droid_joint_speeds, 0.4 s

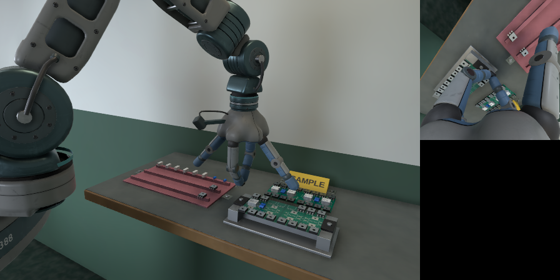R joints 3 -32 24 105 -3 48 -25, 569 195 84, 3 6 -100, 56 83 7, 2, tips 0 -10 157, 118 0 143, 0 10 157, -118 0 143. Torso joints 558. Base. Camera 455 -417 341, 6 96 -27, 100 -6 3

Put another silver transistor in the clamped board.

[0.05, 0.32, 0.44, -0.69, -0.05, 0.27, -0.31, 1.00, 0.000, 0.000, 0.000, 0.000, 0.000, 0.000, 0.000, 0.000, 0.000, 0.000, 0.000, 0.000, 0.000, 0.000, 0.000, 0.000]
